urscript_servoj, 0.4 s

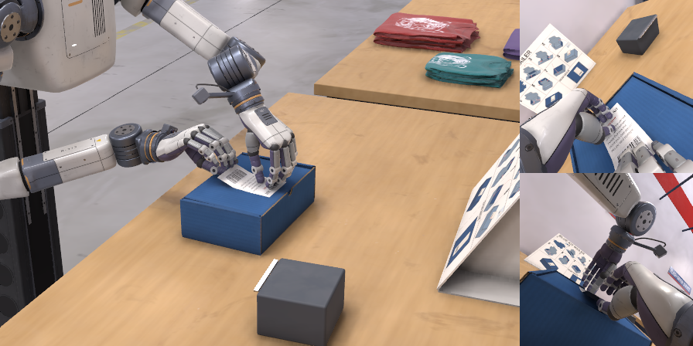R joints -15 8 -37 119 -89 -41 79, 474 -69 904, 86 -7 -50, 50 -4 87, 15, tips 16 31 124, 21 61 125, 4 61 125, -12 62 121, -28 64 109. L joints 55 9 -65 94 26 -83 50, 559 -75 893, 0 -1 -100, -95 32 0, 11, tips 15 -34 125, 21 -59 125, 4 -60 125, -13 -60 122, -28 -62 110. Torso joints 693. Base. Camera 1136 -1451 1571, -36 84 -41, 92 39 0
servoj([-0.2536, 0.1314, -0.6420, 2.0686, -1.5578, -0.7140, 1.3803]) # right
rq_move(214) # right
set_thumb([0.016, 0.031, 0.124]) # right
set_index([0.021, 0.061, 0.125]) # right
set_middle([0.004, 0.061, 0.125]) # right
set_ring([-0.012, 0.062, 0.121]) # right
set_little([-0.028, 0.064, 0.109]) # right
servoj([0.9527, 0.1588, -1.1361, 1.6324, 0.4558, -1.4539, 0.8723]) # left
rq_move(226) # left
set_thumb([0.015, -0.034, 0.125]) # left
set_index([0.021, -0.059, 0.125]) # left
set_middle([0.004, -0.060, 0.125]) # left
set_ring([-0.013, -0.060, 0.122]) # left
set_little([-0.028, -0.062, 0.110]) # left
set_torso([0.693])
set_base([0.000, 0.000, 0.0000])

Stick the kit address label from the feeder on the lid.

servoj([-0.2682, 0.1917, -0.7155, 2.1207, -1.5530, -0.8003, 1.3702]) # right
rq_move(201) # right
set_thumb([0.015, 0.026, 0.125]) # right
set_index([0.021, 0.060, 0.125]) # right
set_little([-0.027, 0.064, 0.109]) # right
servoj([0.9404, 0.1616, -1.1474, 1.6214, 0.4420, -1.4373, 0.8742]) # left
rq_move(224) # left
set_thumb([0.015, -0.033, 0.125]) # left
set_index([0.021, -0.060, 0.125]) # left
